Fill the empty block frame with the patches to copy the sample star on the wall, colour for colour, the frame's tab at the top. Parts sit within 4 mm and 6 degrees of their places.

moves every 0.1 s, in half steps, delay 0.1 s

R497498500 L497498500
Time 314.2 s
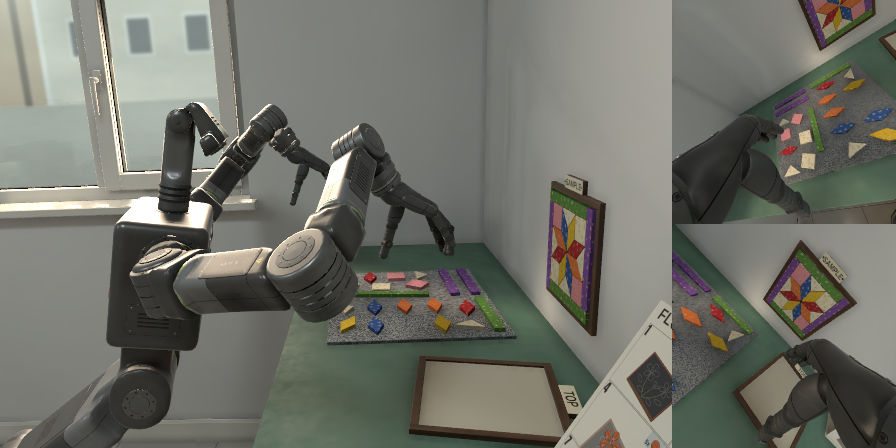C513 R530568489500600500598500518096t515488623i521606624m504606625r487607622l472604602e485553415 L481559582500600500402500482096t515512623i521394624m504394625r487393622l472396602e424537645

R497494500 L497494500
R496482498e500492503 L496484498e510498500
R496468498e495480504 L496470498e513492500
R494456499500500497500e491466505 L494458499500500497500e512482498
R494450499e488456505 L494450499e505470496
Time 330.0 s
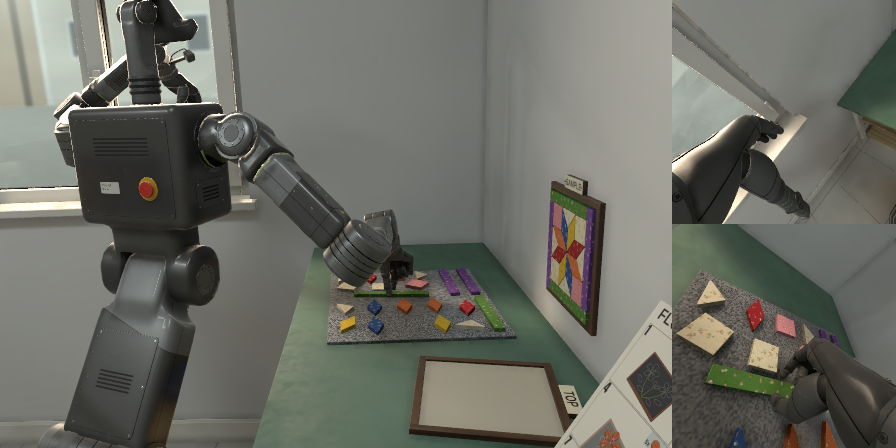C513 R528621581501600500541499591015t515526624i516568625m506543574r490540565l479539559e502566482 L390508649500600500461500408096t515512623i521394624m504394625r487393622l472396602e313501638

R498512501
R498506501
hold
hold
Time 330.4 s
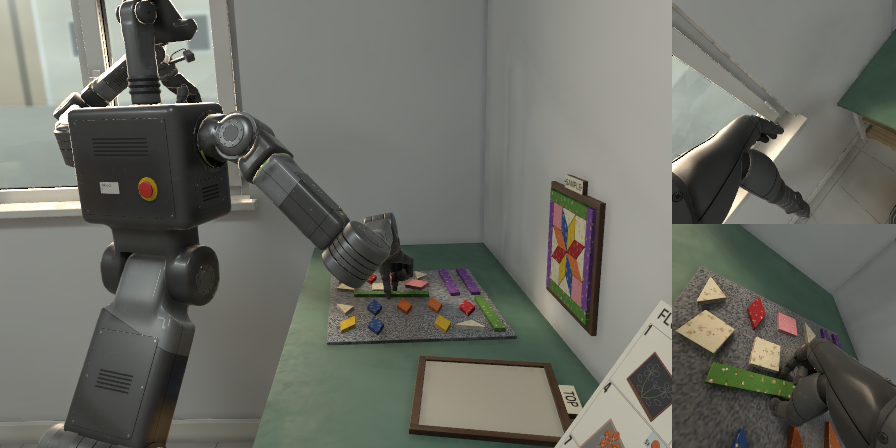C513 R528622581501600500541499591021t514522624i515572625m506543574r490540566l479539560e502567483 L390508649500600500461500408096t515512623i521394624m504394625r487393622l472396602e313501638

Rt501500500
hold
R499502498500500503500t501505500i500496500
R499498498t501504500
R500496500t501504500i500495500
R500496500498500501500t500503500i500495500
R500496500t500503500i500495500
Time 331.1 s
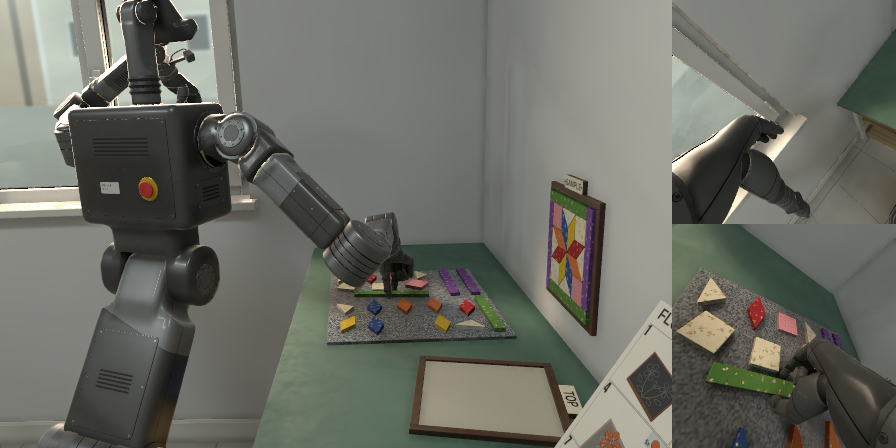C513 R528622581500600500541500591016t515525624i515569625m506543574r490540566l479539560e502566483 L390509649500600500461500408096t515512623i521394624m504394625r487393622l472396602e313501638

Ri500495500
Rt500503500i500494500
Rt500502500i500497499l500500499
Rm500500498r500500498l500500498
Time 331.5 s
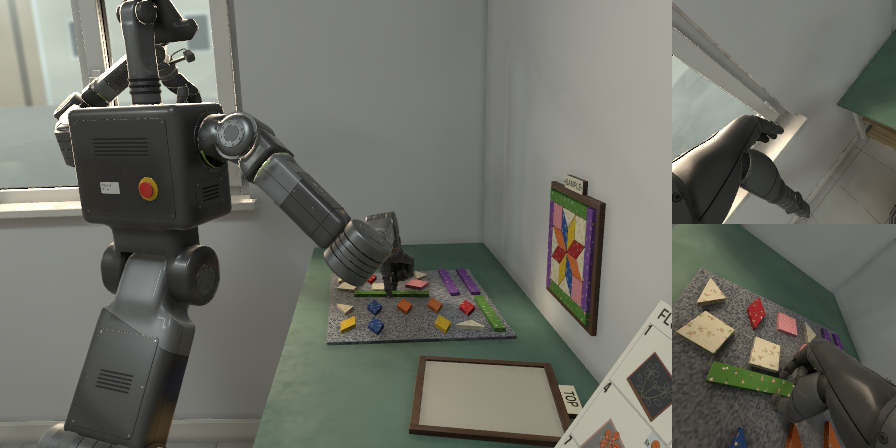C513 R528622581499600500541500591012t515527624i515565626m506543574r490540566l479539560e503566483 L390508649500600500461500408096t515512623i521394624m504394625r487393622l472396602e313501638

hold
R500494500m500500497r500500497l500501498
R500486500r500501498
R501476492500504500500t500504499
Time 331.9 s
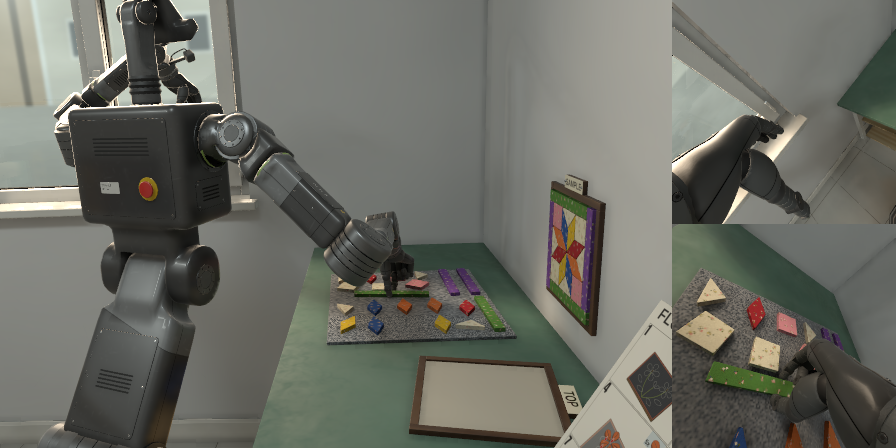C513 R528622581499600500541500591012t515527624i515565625m507544572r490540564l478539558e503566483 L390508649500600500461500408096t515512623i521394624m504394625r487393622l472396602e313501638

R501466476500512500500
R506462444500524500500
R509464404500538500500
R514472375500548500500
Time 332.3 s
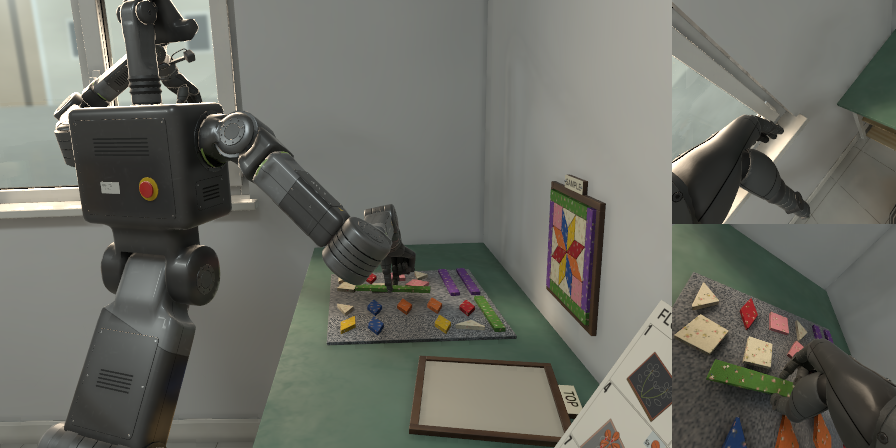C513 R528616576499600500548500588012t515528624i515565625m507544571r490541563l478540557e501564478 L390509649500600500461500408096t515512623i521394624m504394625r487393622l472396602e313501638

R514478362500554500500
R514484362497554500500
R516488362497554500500
R518490364497554500500
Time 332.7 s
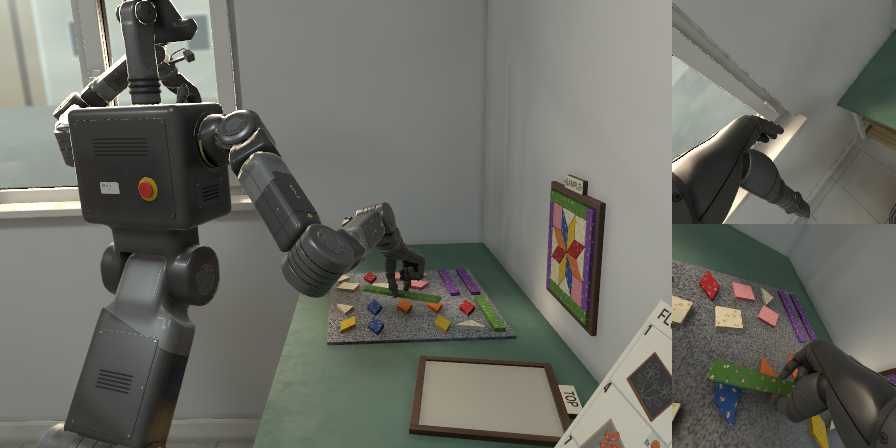C513 R531611548499600500577500564012t515528624i515565625m507544571r490541563l478540557e478563459 L390508649500600500461500408096t515512623i521394624m504394625r487393622l472396602e313501638

R518492361500556500500e379514472
R516494362500556500500e373536500
R515498364498554501500e385538511
R513502365497554500500
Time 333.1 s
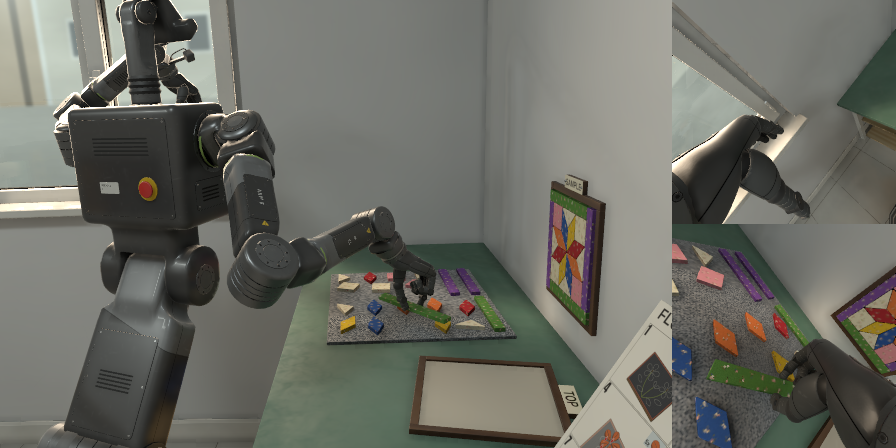C513 R535610524500600501593500536012t515528624i515565625m507543571r490541563l478540557e460565456 L390508649500600500461500408096t515512623i521394624m504394625r487393622l472396602e313501638

R515504364497554500500
R515504364497554500500
R516506362498554501500
R516510365500554500500
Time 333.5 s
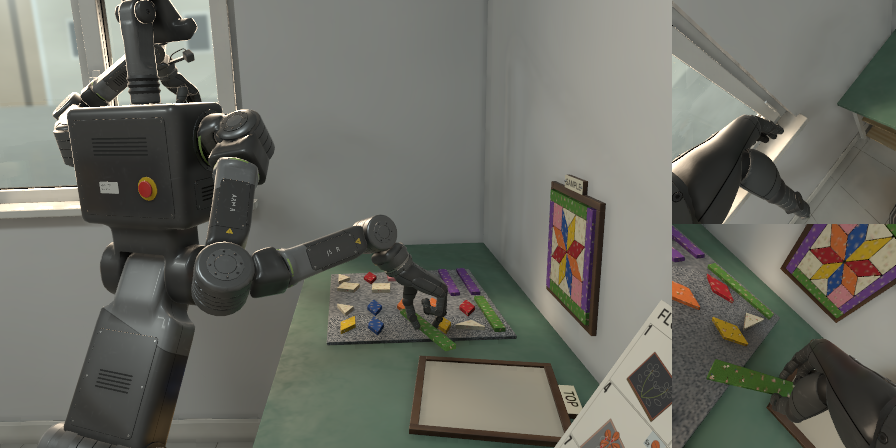C513 R538610494500600501600500496012t515528624i515565625m507543571r490541563l478540557e444567457 L390508649500600500461500408096t515512623i521394624m504394625r487393622l472396602e313501638

R516512365500554500500
R514516378497550500500
R513518396497542500500
R510520424499532498500
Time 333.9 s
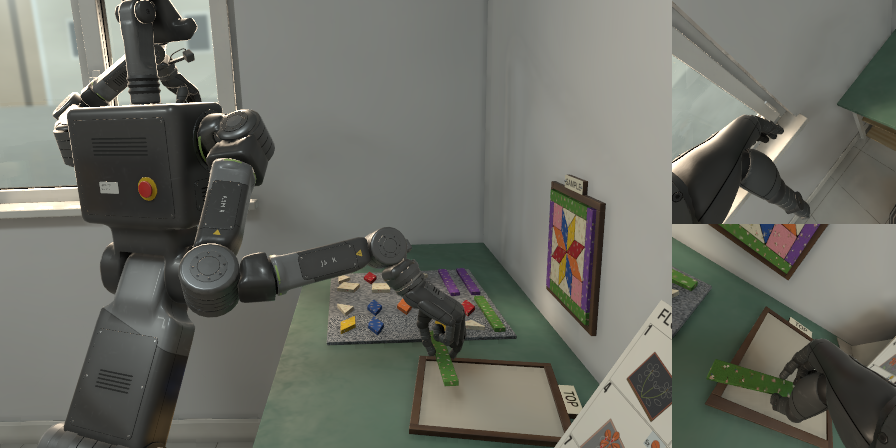C513 R540613471500600501594501466012t515528624i515565625m507544571r490541563l478540557e441568458 L390508649500600500461500408096t515512623i521394624m504394625r487393622l472396602e313501638

R507520448500522500500
R503518469500514500500
R503516485
R501510494497504500500
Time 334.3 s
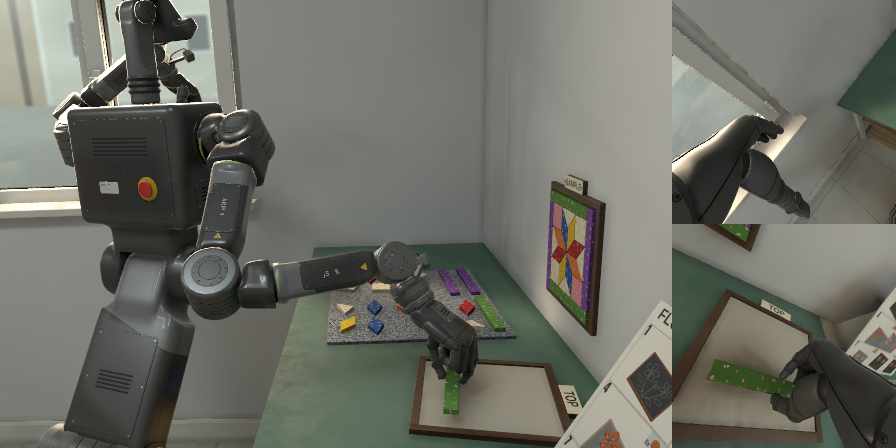C513 R542617458500600501586501450012t515528624i515565625m507544571r490541563l478540557e442570460 L390508649500600500461500408096t515512623i521394624m504394625r487393622l472396602e313501638

hold
R500500503
hold
hold
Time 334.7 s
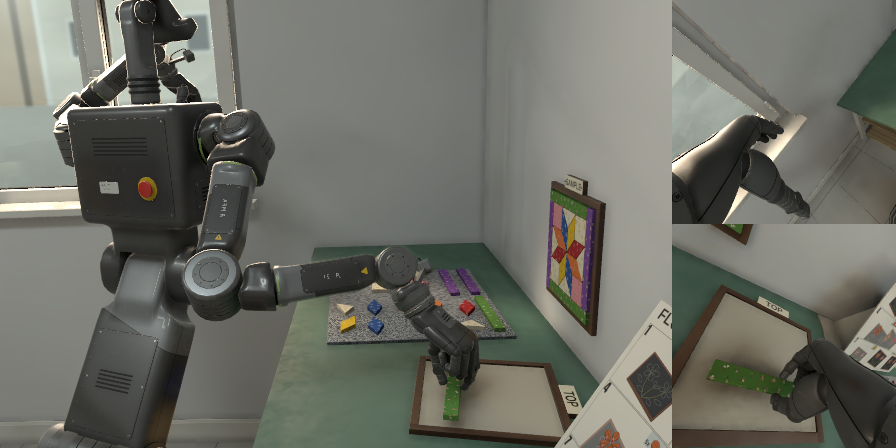C513 R542618458500600500586500449012t515528624i515565625m507544571r490541563l478540557e442571460 L390508649500600500461500408096t515512623i521394624m504394625r487393622l472396602e313501638

hold
hold
hold
R501498504e501494494
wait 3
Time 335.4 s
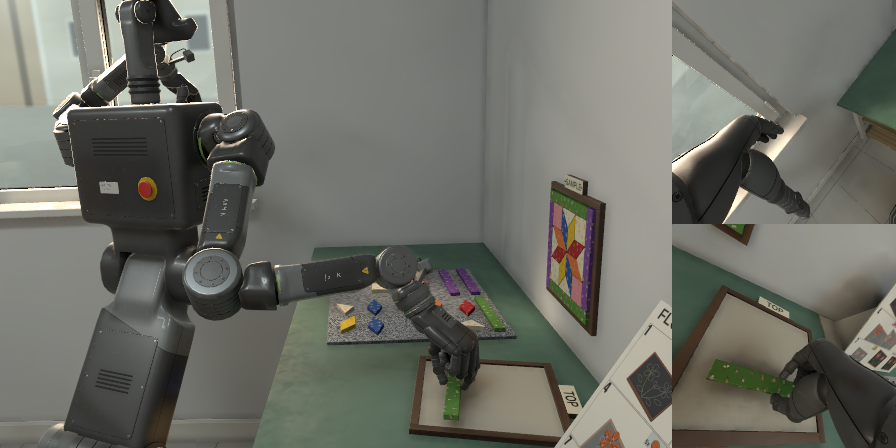C513 R542618458500600500586500449012t515528624i515565625m507543571r490541563l478540557e443570460 L390508649500600500461500408096t515512623i521394624m504394625r487393622l472396602e313501638

R490498503500498500500
R479498506500496500500
R462498510500494500500
R453498515500492500500
R457498514498494501500
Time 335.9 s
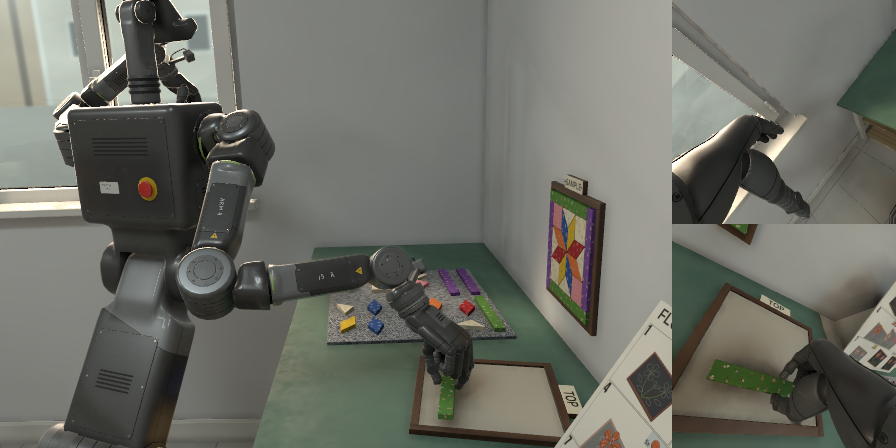C513 R539618459500600500587500451012t515528624i515565625m507544571r490541563l478540557e439570460 L390508649500600500461500408096t515512623i521394624m504394625r487393622l472396602e313501638

R472498510498496501500
hold
R497500503
hold
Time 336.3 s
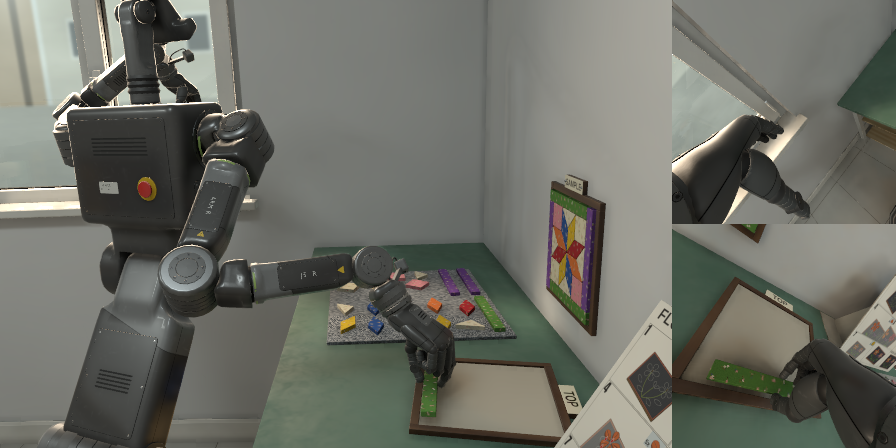C513 R532618461500600500588500453012t515528624i515565625m507543571r490541563l478540557e433569460 L389508649500600500461500408096t515512623i521394624m504394625r487393622l472396602e313501638

hold
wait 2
R501502502
R501506502
R501508502
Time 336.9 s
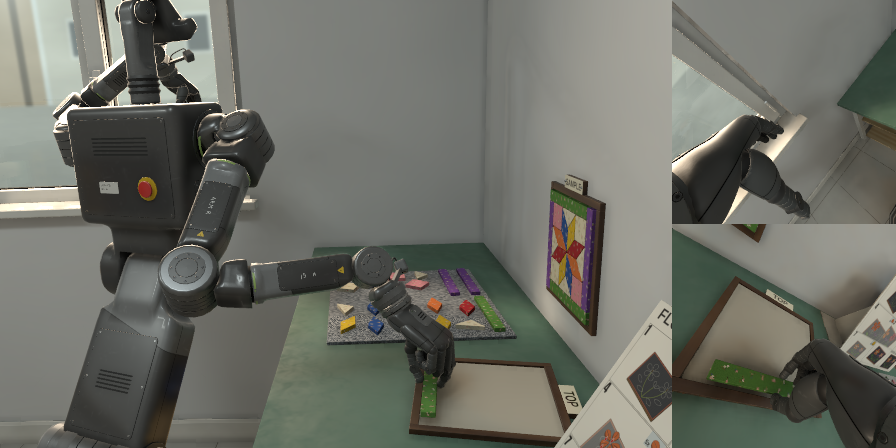C513 R532619461499600500588500453012t515528624i515565625m507543571r490541563l478540557e433569460 L390508649500600500461500408096t515512623i521394624m504394625r487393622l472396602e313501638

R500508503
R500506503
hold
R500500500
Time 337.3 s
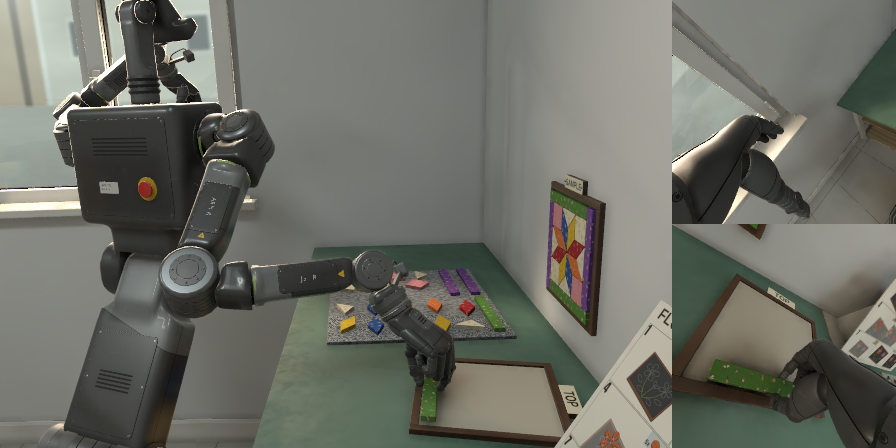C513 R532620461499600500588500453012t515528624i515565625m507543571r490541563l478540557e433569461 L390508649500600500461500408096t515512623i521394624m504394625r487393622l472396602e313501638

hold
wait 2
Rt500501500i500498500
R501500502t499500500i500499500
Rt500499500i500501500
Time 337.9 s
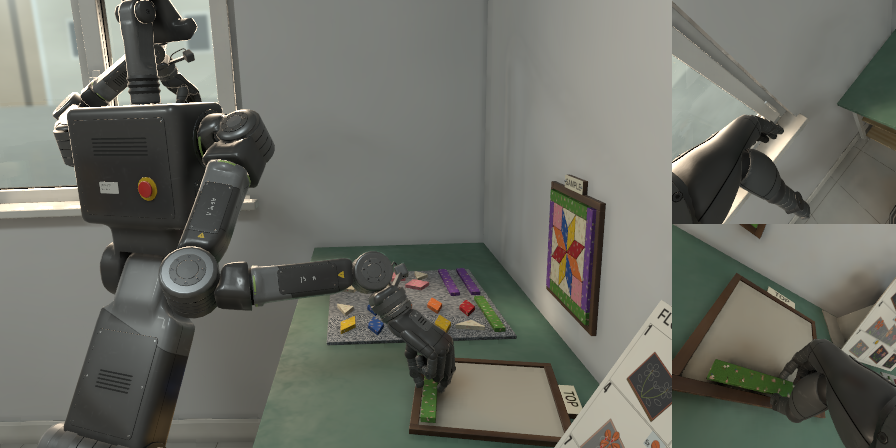C513 R532621461499600500588500453012t515527624i515565625m507543571r490541563l478540557e433569461 L390508649500600500461500408096t515512623i521394624m504394625r487393622l472396602e313501638

R500500503t500498500i500502500
R493498504t500498500i500503500
R487498506t500497500i500503500
R484498506t500494500i500507500m500500502r500500502l500500501
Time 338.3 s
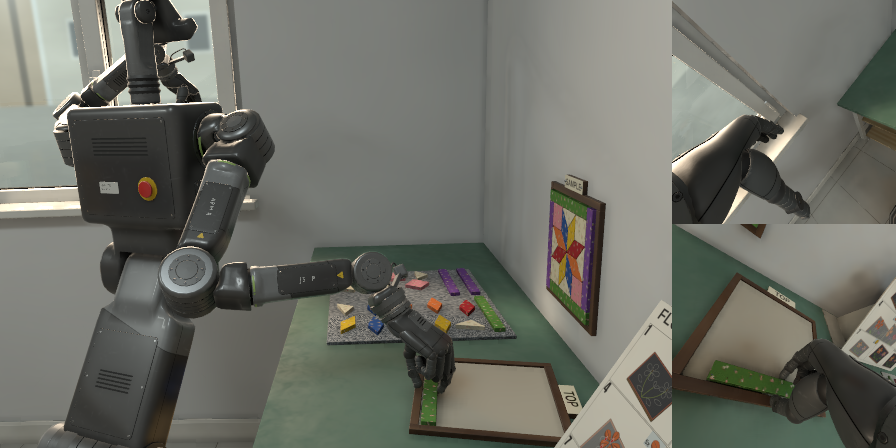C513 R531621461499600500588500453015t515525624i515568626m507543571r490541563l478540557e432570461 L390508649500600500461500408096t515512623i521394624m504394625r487393622l472396602e313501638

R487498506
R490500503i500505500m500500502r500500502l501499502
R494498502m500500502r500500502
R497494503
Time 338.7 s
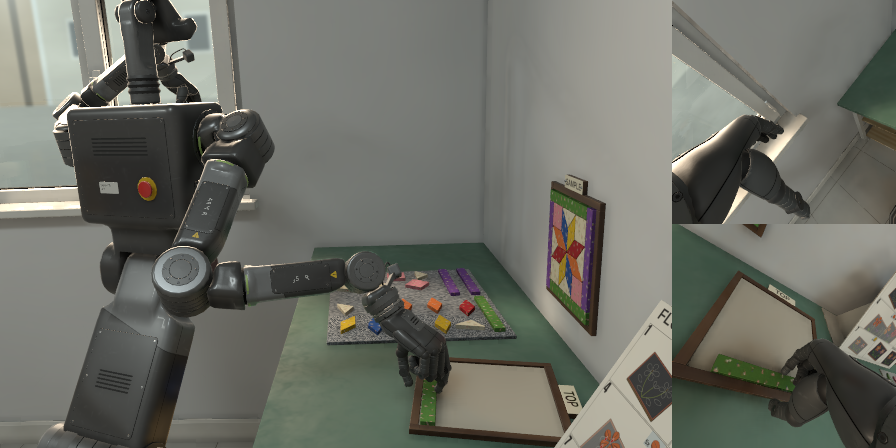C513 R529621461500600500588500453024t515520624i515574626m507543573r490541565l479539559e430569462 L390508649500600500461500408096t515512623i521394624m504394625r487393622l472396602e313501638

R500486503t501499500r500499501l500500501
R501468504
R509450511t500499500
R526430538499496498500
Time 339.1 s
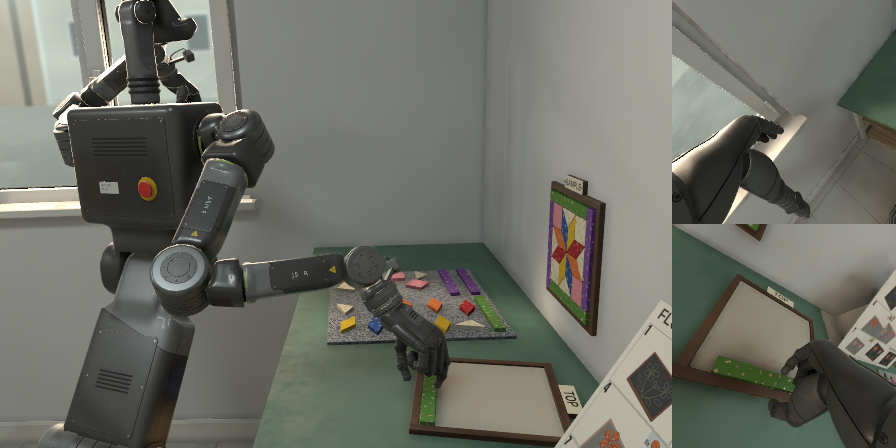C513 R529617462499600500588500453025t515519624i515575626m507543574r490540566l479539560e429568461 L390508649500600500461500408096t515512623i521394624m504394625r487393622l472396602e313501638

R546424568500494500500
R563432593500492500500e592506486
R572450604500490500500e610512495
R574466612500488500500e617518510
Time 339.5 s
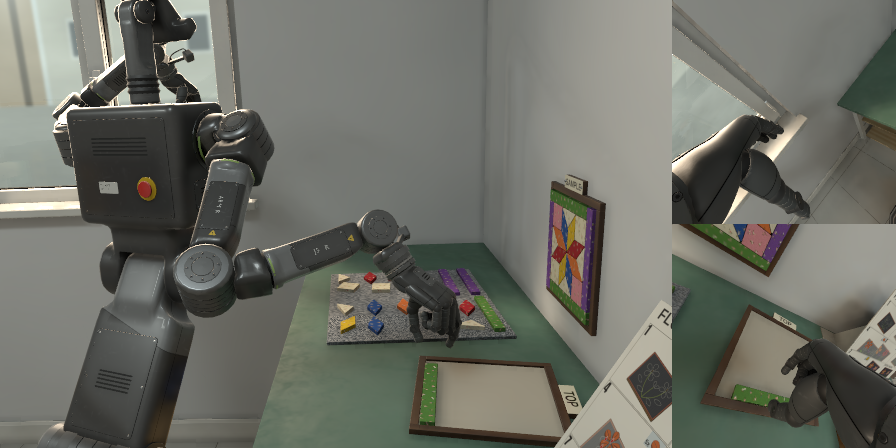C513 R538604475500600500590500457025t515519624i515575626m507543574r490540566l479539560e440568458 L389508649500600500461500408096t515512623i521394624m504394625r487393622l472396602e313501638

R573478614500488500500e619520522
R572482617500488500500e619516532
R569488619500488500500e618512540
R568492620500488500500e613508550
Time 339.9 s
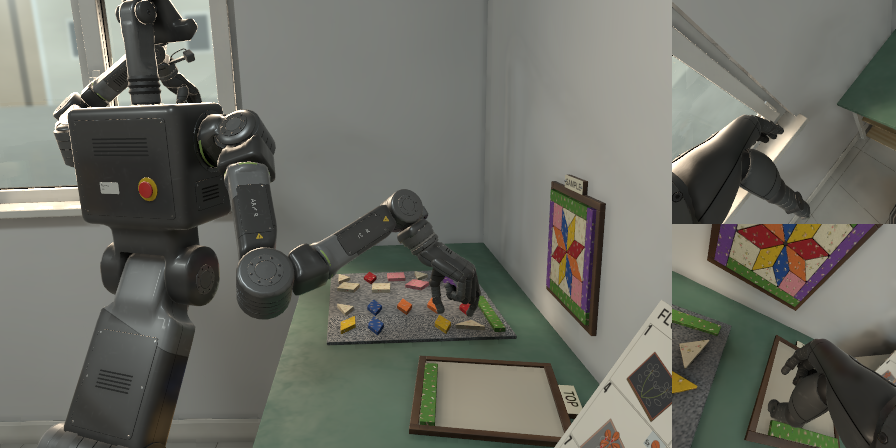C513 R552600497500600499593500464025t515519624i515575626m507543574r490540566l479539560e463572462 L390508649500600500461500408096t515512623i521394624m504394625r487393622l472396602e313501638

R566498622500490500500e608504556
R563500624500490500500e603500563
R559502625500488500500e596496566
R555504623502488499500e588494570
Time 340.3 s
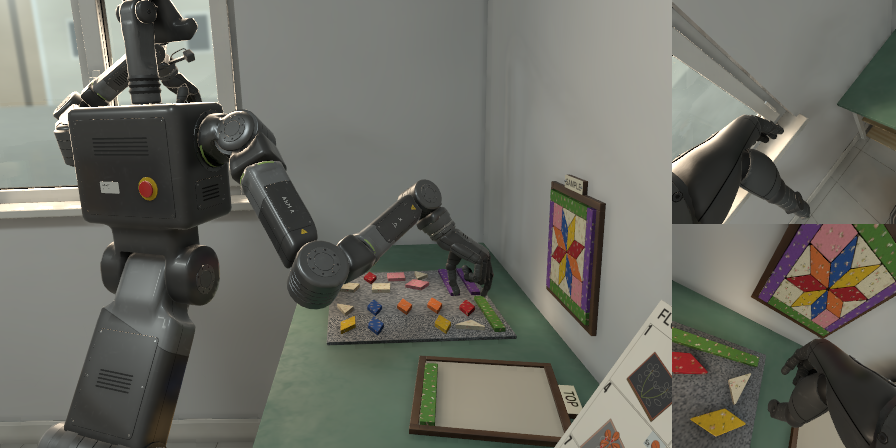C513 R565600520500600499596500471025t515519624i515575626m507543574r490540566l479539560e484572472 L390508649500600500461500408096t515512623i521394624m504394625r487393622l472396602e313501638

R553506627502488499500
R546510628502488499500
R543512631502488499500
R537516630502488499500
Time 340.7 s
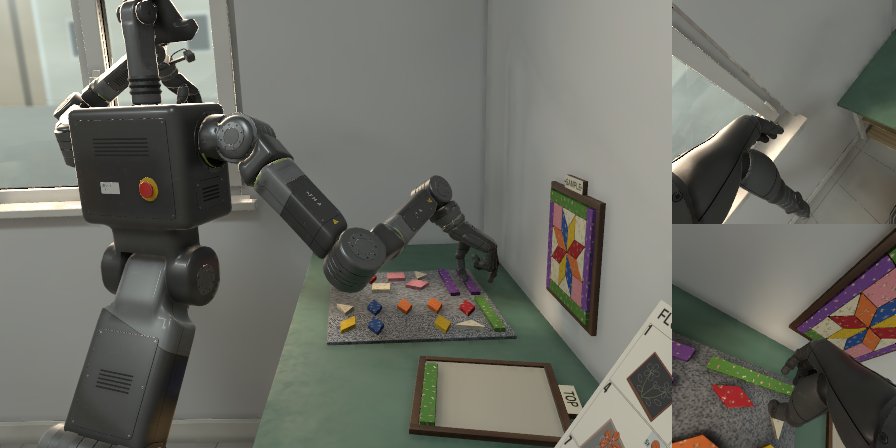C513 R575602545500600499598500479025t515519624i515575626m507543574r490540566l479539560e501571487 L390508649500600500461500408096t515512623i521394624m504394625r487393622l472396602e313501638

R533518631502488499500
R525520632502488499500
R521524636502486499500
R512530635502486499500
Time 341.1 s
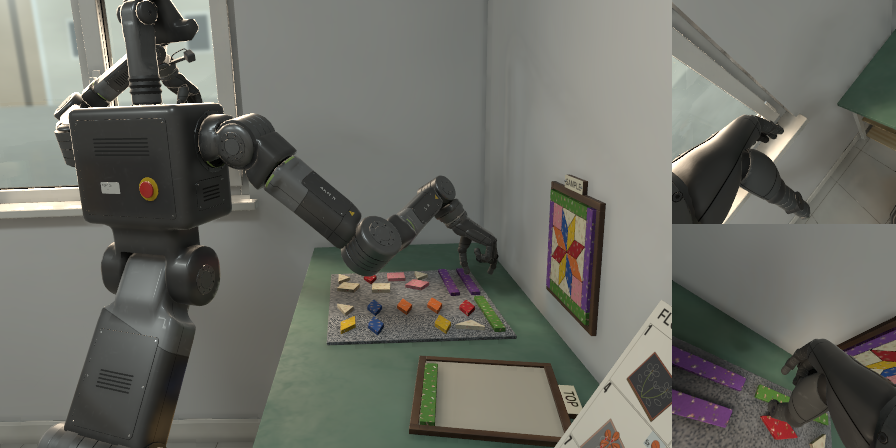C513 R582606573500600499599500487025t515519624i515575626m507543574r490540566l479539560e511570513 L390508649500600500461500408096t515512623i521394624m504394625r487393622l472396602e313501638

R507534631502488499500
R503534614502490499500
R500532591502492499500
R494530562502494499500
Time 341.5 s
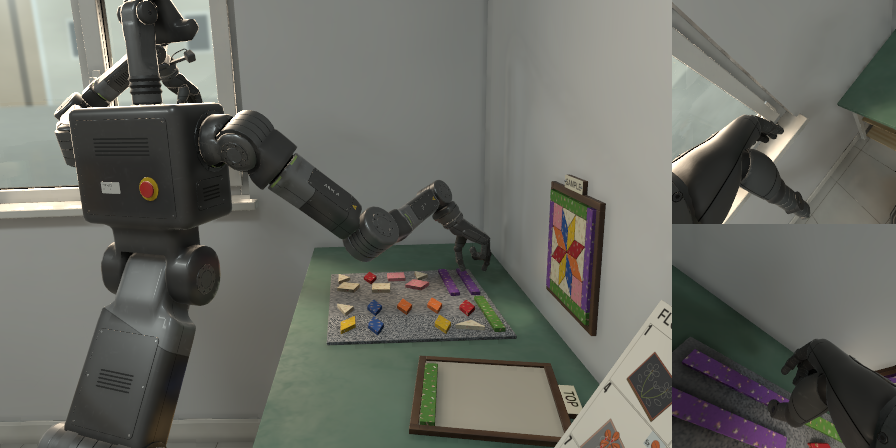C513 R584612593500600499600500493025t515519624i515575626m507543574r490540566l479539560e511570529 L390509649500600500461500408096t515512623i521394624m504394625r487393622l472396602e313501638

R493528542502494499500
R495522522
R496516511
hold
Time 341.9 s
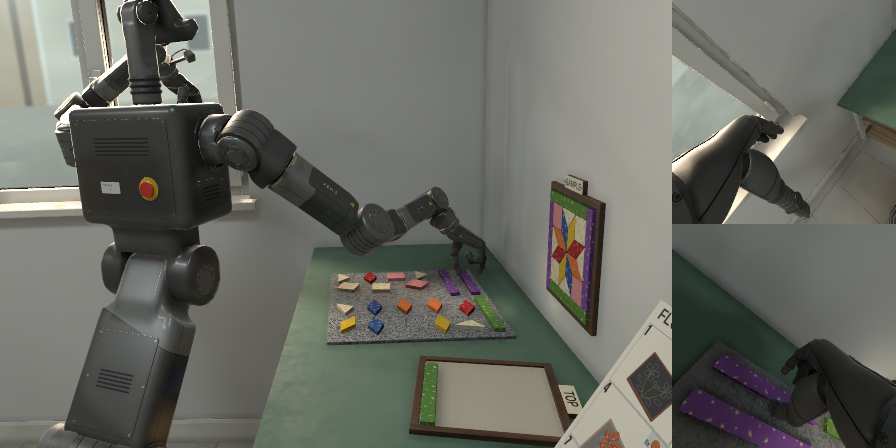C513 R583617600501600499600499496025t515519624i515575626m507543574r490540566l479539560e510570538 L390509649500600500461500408096t515512623i521394624m504394625r487393622l472396602e313501638

hold
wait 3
R496498498
R495498497
hold
